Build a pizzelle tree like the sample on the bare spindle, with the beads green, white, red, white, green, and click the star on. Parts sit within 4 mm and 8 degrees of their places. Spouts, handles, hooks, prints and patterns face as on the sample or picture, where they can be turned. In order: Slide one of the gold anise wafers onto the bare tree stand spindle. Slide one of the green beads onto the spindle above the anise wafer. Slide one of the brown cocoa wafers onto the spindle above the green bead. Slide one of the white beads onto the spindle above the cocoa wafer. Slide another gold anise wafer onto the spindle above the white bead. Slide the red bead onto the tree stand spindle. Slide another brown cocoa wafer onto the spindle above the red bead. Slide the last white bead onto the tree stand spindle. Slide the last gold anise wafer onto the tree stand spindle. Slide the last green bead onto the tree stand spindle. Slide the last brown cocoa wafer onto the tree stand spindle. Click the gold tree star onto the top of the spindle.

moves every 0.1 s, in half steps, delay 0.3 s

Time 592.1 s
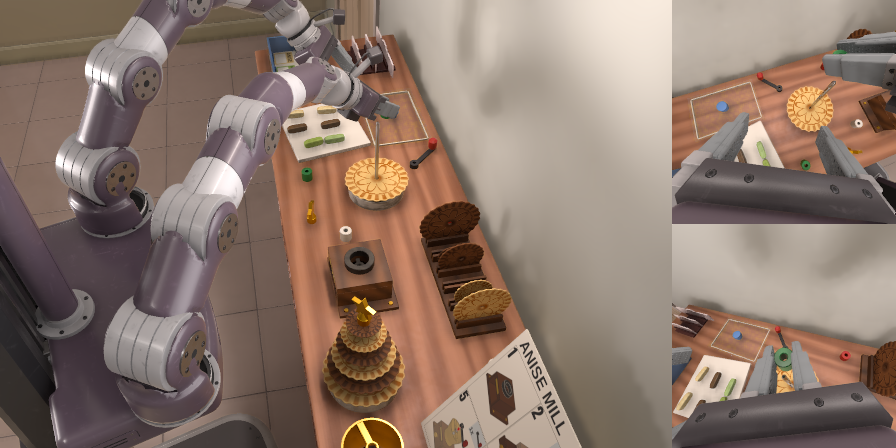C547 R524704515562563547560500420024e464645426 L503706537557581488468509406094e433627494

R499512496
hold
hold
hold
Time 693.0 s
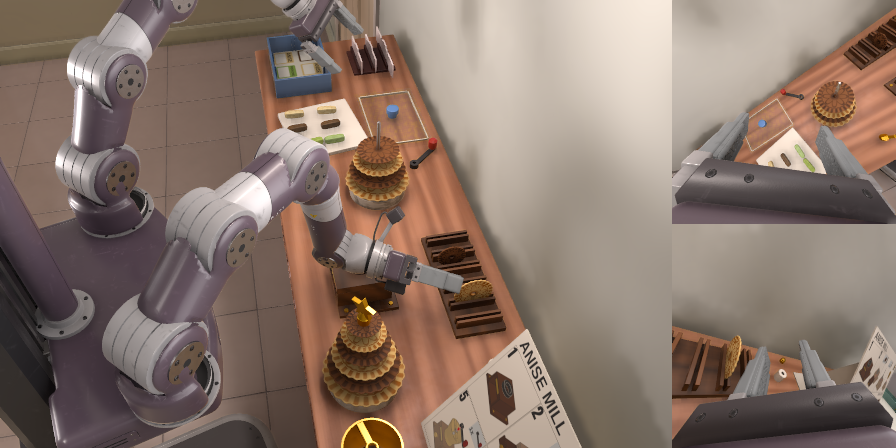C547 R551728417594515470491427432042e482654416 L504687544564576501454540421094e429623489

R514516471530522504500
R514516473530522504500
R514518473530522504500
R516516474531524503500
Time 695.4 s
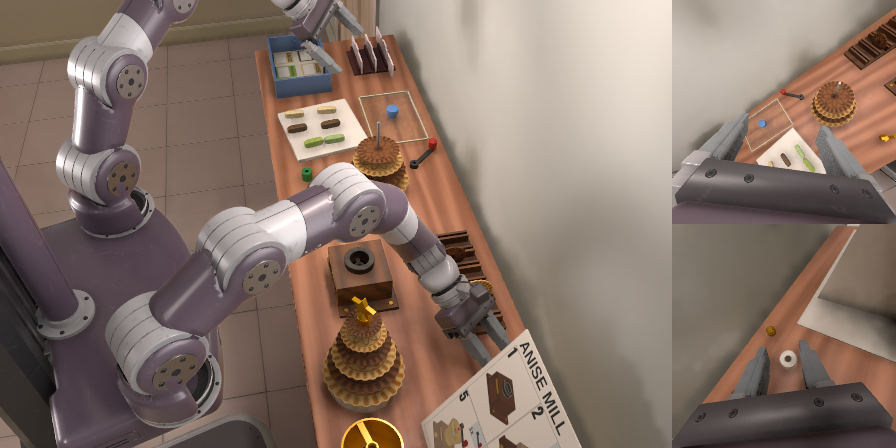C547 R567751394557563448432500426042e500658401 L504687544564576501454540421094e429623489

R500514494
R501522492
R501526490
R503522492501502498500
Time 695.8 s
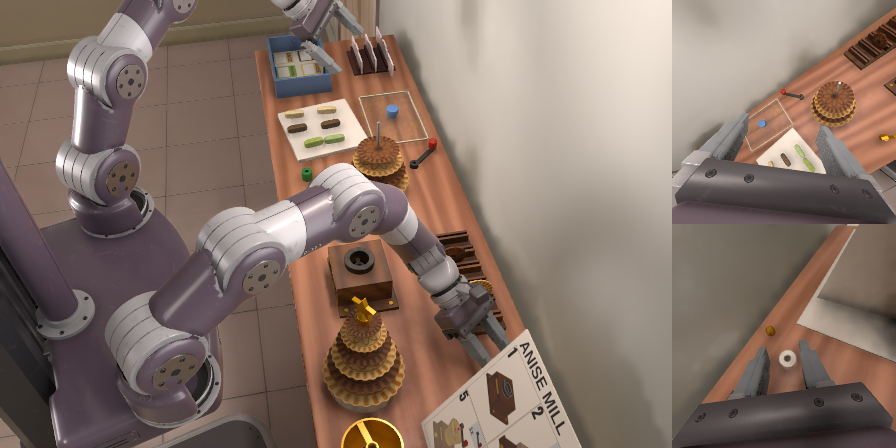C547 R567752394557563447432500427042e500659401 L504687544564576501454540421094e429623489

R501514496
hold
R499500497
hold
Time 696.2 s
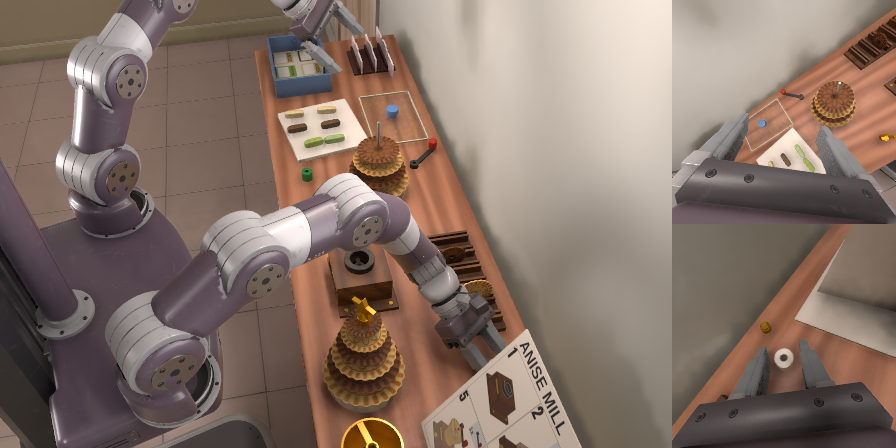C547 R567757392557563447431500427042e501664401 L504687544564576501454540421094e429623489

hold
R499498497500498500480
hold
hold
hold
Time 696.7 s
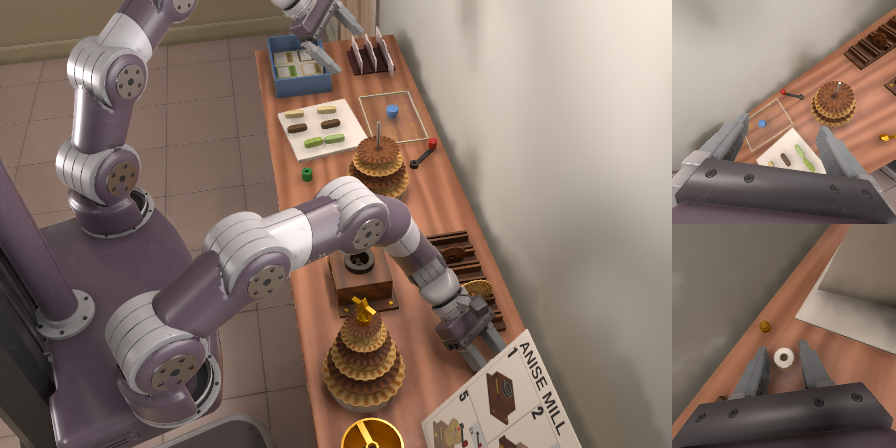C547 R567758392557563447432500427042e501664401 L504687544564576501454540421094e429623489

hold
R499498497500500500496
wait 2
R498480499500500500504
R498458499498500499500
R495434507492498499500
R491420518485494499500
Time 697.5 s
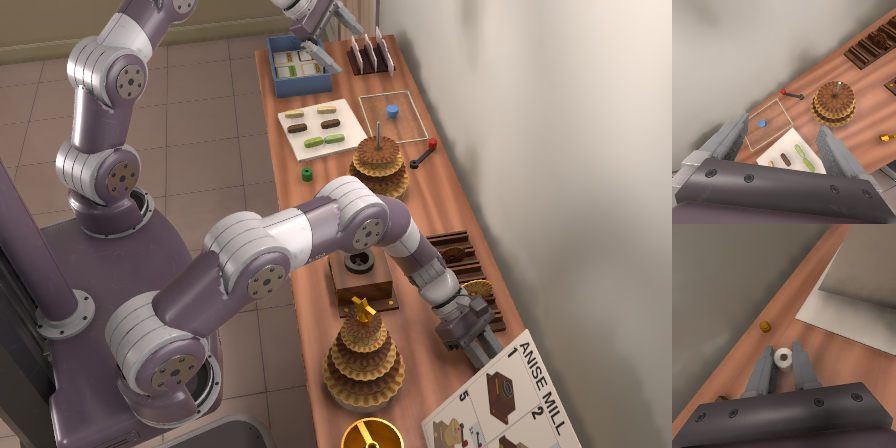C547 R567758392557563447432500427025e501664401 L504687544564576501454540421094e429623489

R481424546478492501500
R472440573477490500500
R469454589480490502500
R468462590482490504500
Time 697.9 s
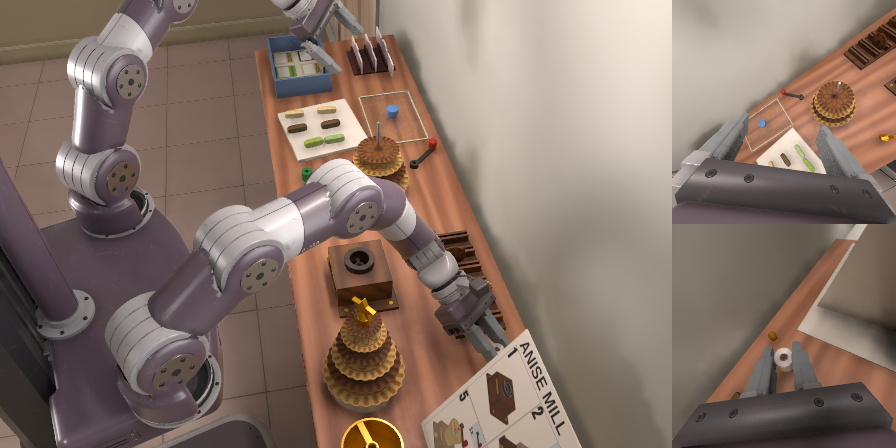C547 R566743396559559445435495424025e497653404 L504687544564576501454540421094e429623489

R467466592485488505500
R467466592489488507500
R468468590491486507500
R467470592492484510500
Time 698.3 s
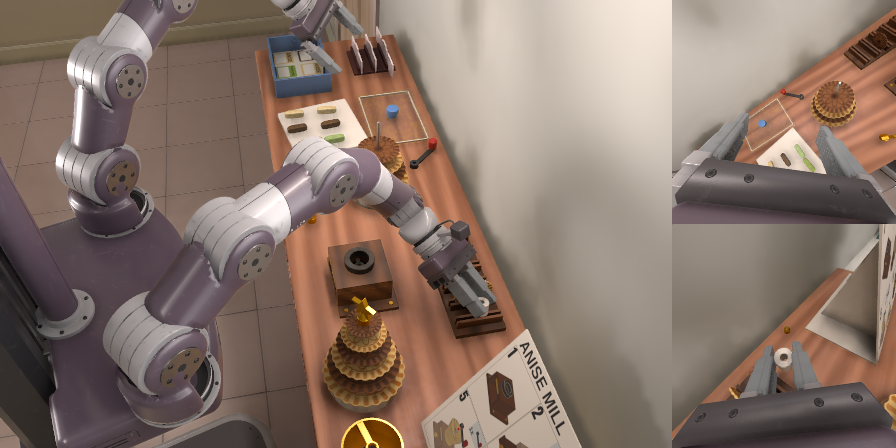C547 R561734413562552441440483422025e490654412 L504688544564576501454540421094e429623489

R467470594496480511500
R468472595500478511500
R469472593502474511500
R469472593504472512500
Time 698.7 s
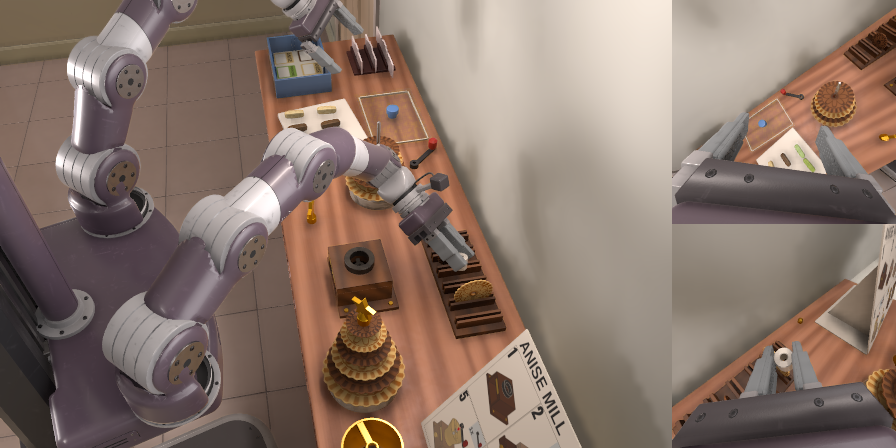C547 R553727436565552445452472417025e481657422 L504687544564576501454540421094e429623489

R469472593509470512500
R472474592509466510500
R474474586509466510500
R476476580512466508500
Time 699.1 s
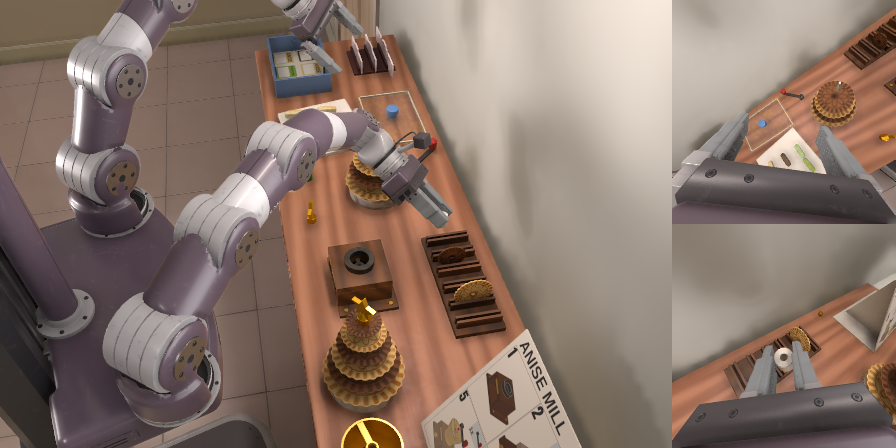C547 R547722455569557456468470410025e476657426 L504687544564576501454540421094e429623489

R476478579514466507500
R476478572513466507500
R477478570513466505500
R478478569514466503500
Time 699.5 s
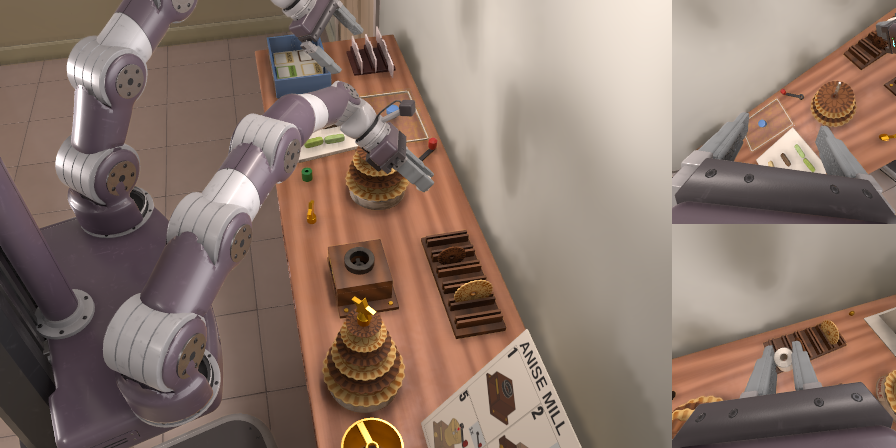C547 R541716475573565478494475403025e470655428 L504687544564576501454540421094e429623489

R478478567514466503500
R478480567514464503500
R477480564516464502500
R477478564517466500500
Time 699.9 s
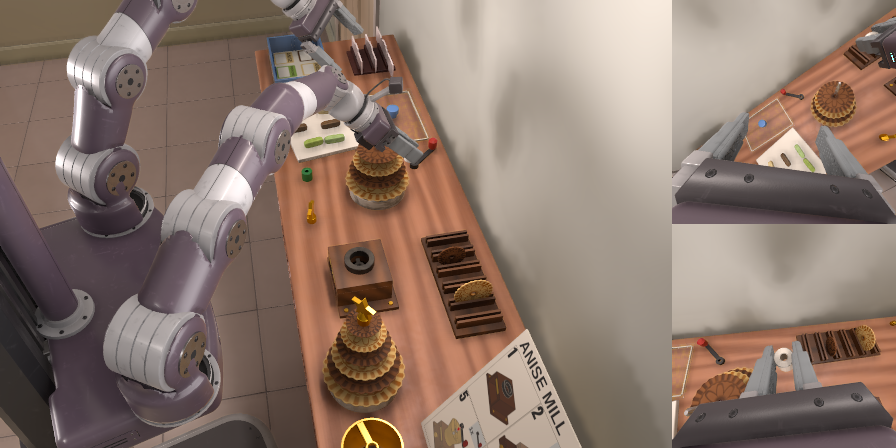C547 R536712491573568502519483403025e467651428 L504687544564576501454540421094e429623489

R478478562515466499500
R479478560516468497500
R484484545513474498500
R488488528509482499500
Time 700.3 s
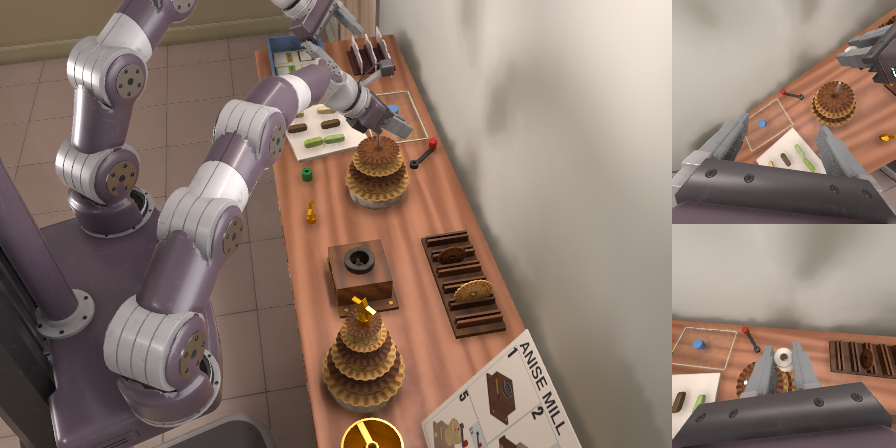C547 R531708506569567528543493410025e466648428 L504687544564576501454540421094e429623489

hold
R498496499
hold
hold
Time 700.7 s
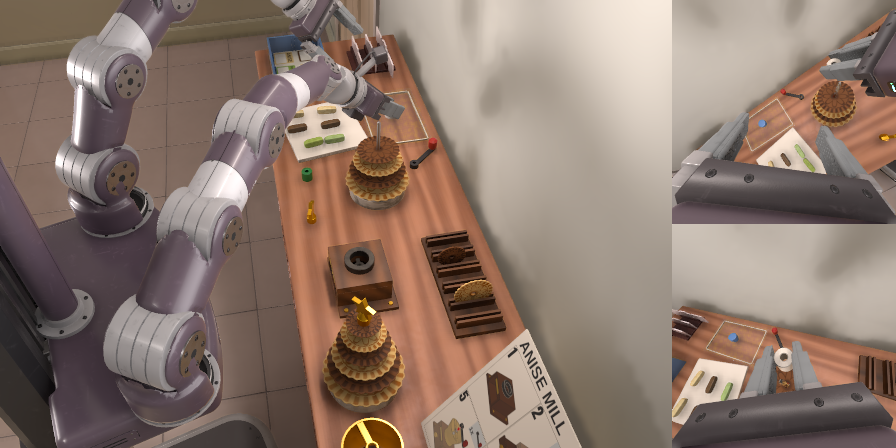C547 R527705517562563546559500419025e466648428 L504687544564576501454540421094e429623489

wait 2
R499498496
R500498494
hold
R499498496
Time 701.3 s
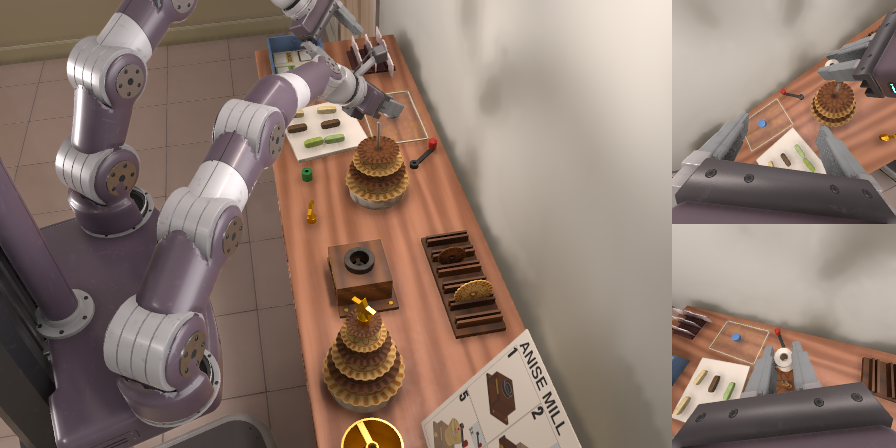C547 R527704517562563546560500420025e466648428 L504687544564576501454540421094e429623489

hold
hold
R474506489502500501506
R455516484
R464520487
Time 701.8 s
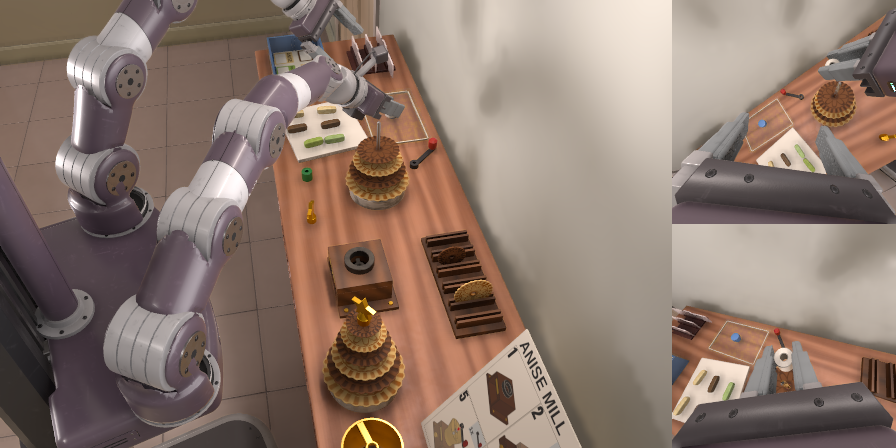C547 R527704517562563546560500420025e466648427 L504687544564576501454540421094e429623489

R486520493
R498514495
hold
hold
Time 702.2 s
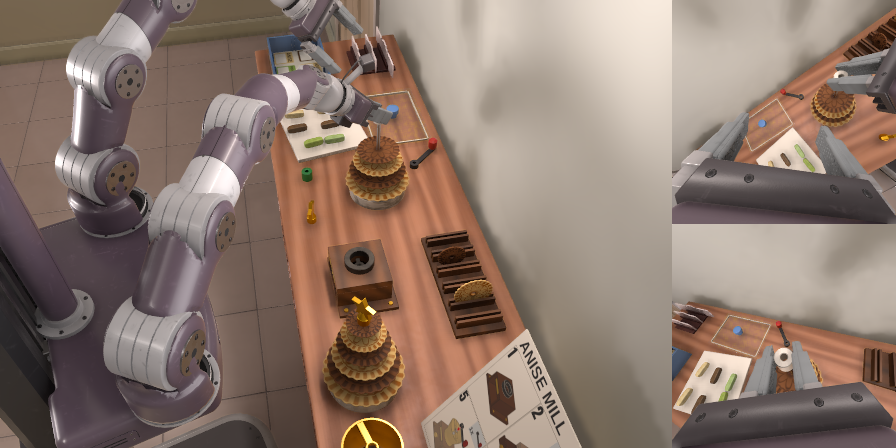C547 R521708515562563547560501420025e463645427 L504687544565576501454540421094e429623489

hold
hold
hold
hold
